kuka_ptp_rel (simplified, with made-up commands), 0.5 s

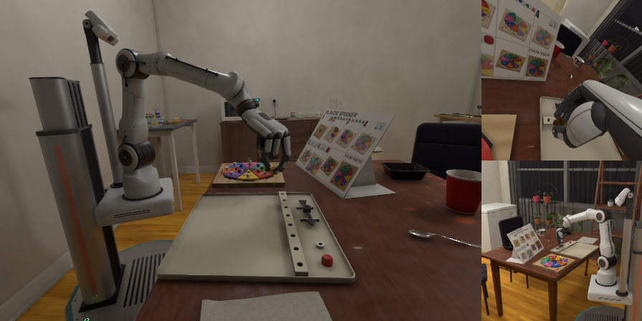R joints 38 3 107 -28 40 17, 520 -378 111, 0 -2 -100, 60 -80 1, 15, tips 22 48 176, 34 84 178, 8 84 178, -14 60 80, -31 60 72. Torso joints 286. Base. Camera 214 -1045 336, 27 93 -26, 96 -29 -4

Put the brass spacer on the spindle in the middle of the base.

PTP_REL {A1 -13.22, A2 -12.09, A3 11.35, A4 -4.98, A5 2.36, A6 7.00}
GRIP(0.3)
